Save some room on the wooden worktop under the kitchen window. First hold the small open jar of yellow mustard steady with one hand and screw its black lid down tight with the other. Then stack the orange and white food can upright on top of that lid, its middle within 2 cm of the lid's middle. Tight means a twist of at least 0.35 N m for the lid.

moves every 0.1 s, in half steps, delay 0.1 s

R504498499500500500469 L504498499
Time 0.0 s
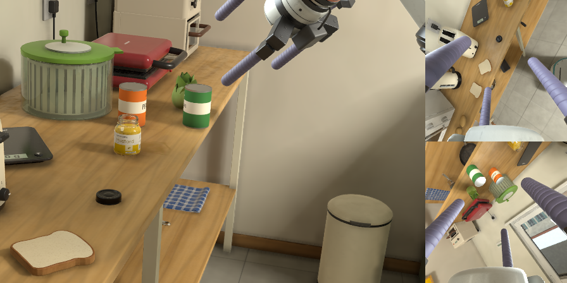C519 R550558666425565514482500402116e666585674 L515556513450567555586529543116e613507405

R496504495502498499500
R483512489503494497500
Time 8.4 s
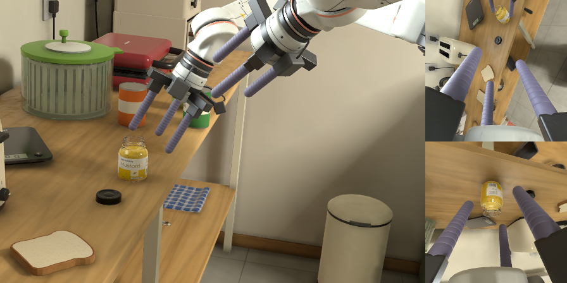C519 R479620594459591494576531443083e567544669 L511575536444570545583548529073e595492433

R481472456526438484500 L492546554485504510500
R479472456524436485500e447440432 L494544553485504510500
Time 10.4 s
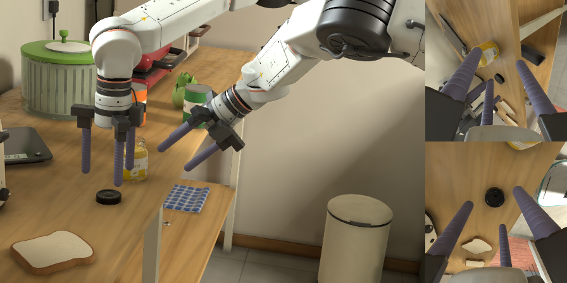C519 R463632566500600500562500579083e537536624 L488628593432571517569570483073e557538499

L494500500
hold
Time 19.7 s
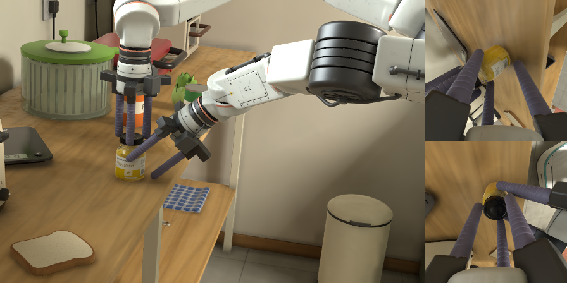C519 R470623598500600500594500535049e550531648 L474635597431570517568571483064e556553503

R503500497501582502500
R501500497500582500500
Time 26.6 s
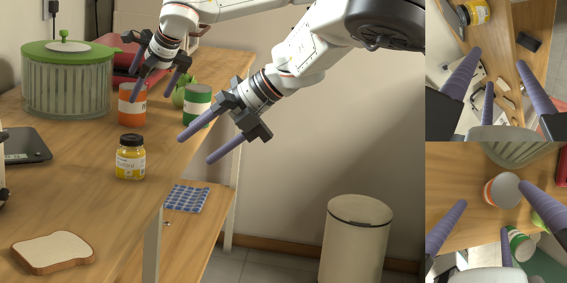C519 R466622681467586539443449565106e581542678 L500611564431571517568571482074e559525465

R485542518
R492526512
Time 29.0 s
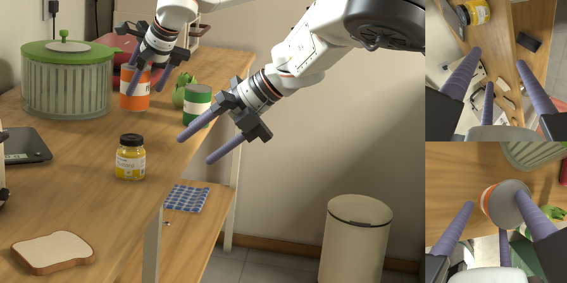C519 R467608652467586539443449565080e574532672 L500611564431571517568571482074e559525465

R516458394501492502500
R515464396500486500500
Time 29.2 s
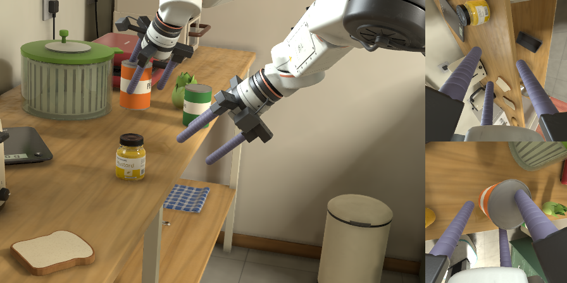C519 R469603640465586538442448563080e572528669 L500611564431571517568571482074e559524465

R511478398500474500500
R509490398500460500500
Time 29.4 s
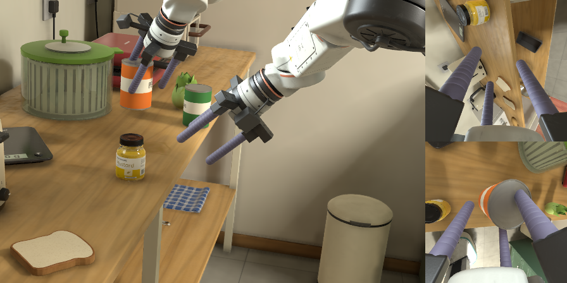C519 R470601629462586535436449557080e570526666 L500611564431571517568571482074e559524465

R512498400500452500500
R512500400498448501500
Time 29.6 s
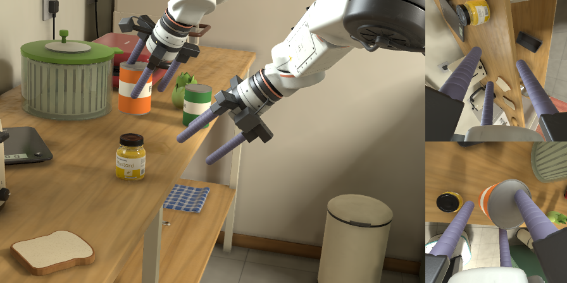C519 R471601618457586528427449545080e569526666 L500611564431571517568571482074e559524465

R512500406498450501500
R511500415500454500500
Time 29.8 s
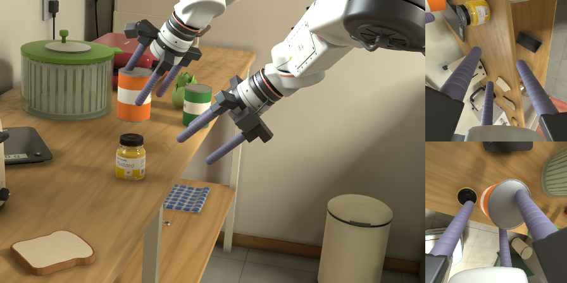C519 R472602607452586518420449531080e568526665 L500611564431571517568571482074e559524465

R508500435500466500500
R506498459498478501500
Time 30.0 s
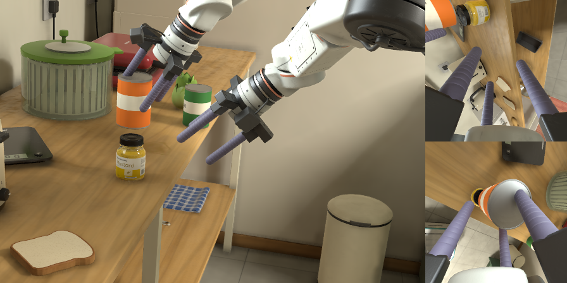C519 R472602600451586512416449519080e567526664 L500611564431571517568571482074e559524465

R504496482499488503500
hold
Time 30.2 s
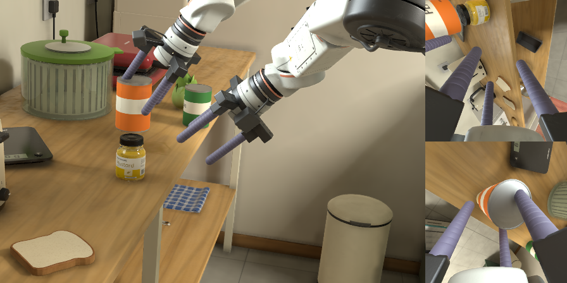C519 R473602597450586509415449515080e567527665 L500611564431571517568571482074e559524465

hold
hold
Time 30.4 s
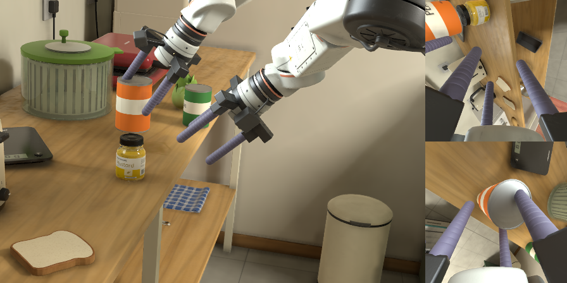C519 R473602597450586509415449515080e568527665 L500611564431571517568571482074e559524465

hold
hold
hold
R504496499
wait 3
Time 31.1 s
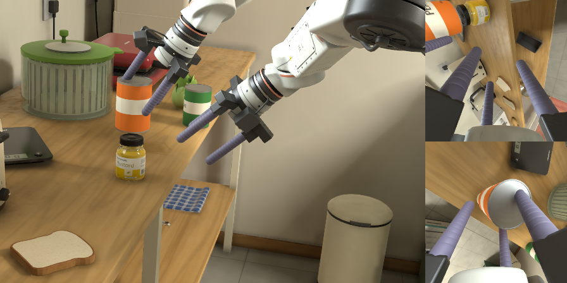C519 R473602597450586509415449515080e568527665 L500611564431571517568571482074e559525465

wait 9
R504502499
R502510499
R502516499
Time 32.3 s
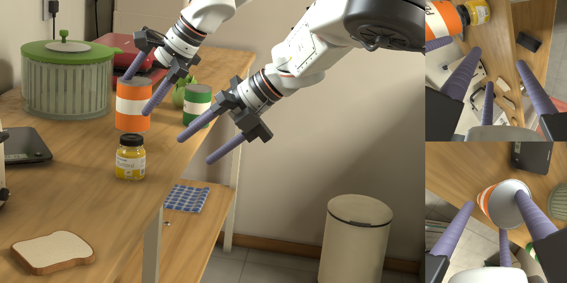C519 R473603597450586509415449515080e567527665 L500611564431571517568571482074e559525465

R504516499
R504510499
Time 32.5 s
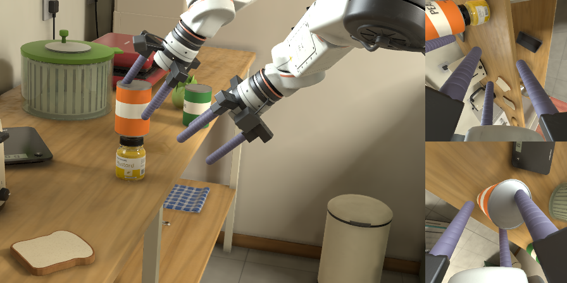C519 R472606598450586509415449515080e567528665 L500611564431571517568571482074e559525465

R504504499
hold
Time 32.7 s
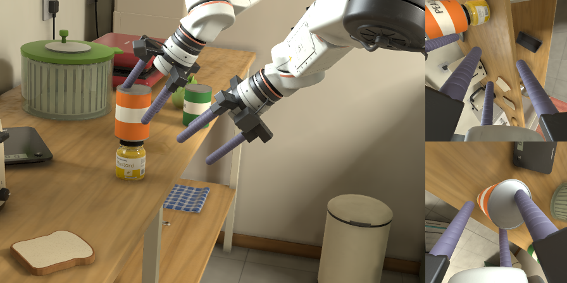C519 R472607598450586509415449515080e567528665 L500611564431571517568571482074e559524465

hold
hold
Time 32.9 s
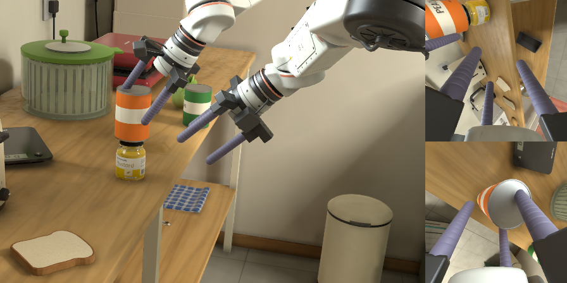C519 R472607598449586509416449515080e567528665 L500611564431571517568571482074e559524465

hold
R502500499
R502502499
hold
